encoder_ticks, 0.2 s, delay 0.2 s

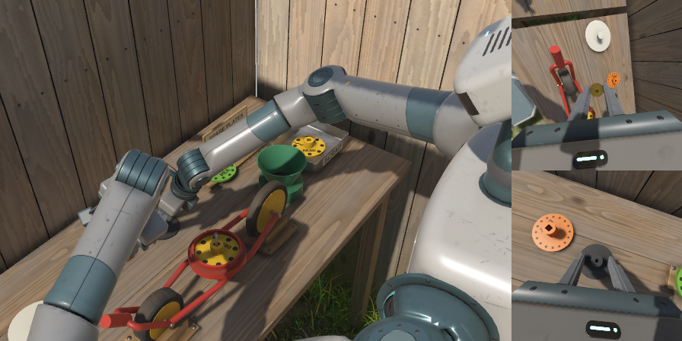R joints 74 24 -107 68 -123 45 60, 803 -176 21, 47 4 -88, 8 -100 0, 56. L joints 71 29 -68 112 -124 95 152, 649 85 272, 41 -11 -91, 89 -19 42, 31. Torso joints 839. Base. Camera 44 583 1087, 40 -64 -65, -85 -53 0
2887,2321,827,2826,643,2556,2732,56,2852,2380,1272,3327,637,3130,3775,31,839,0,0,2048

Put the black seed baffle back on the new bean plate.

2886,2320,827,2822,645,2554,2728,16,2852,2380,1272,3327,637,3130,3775,0,839,0,0,2048
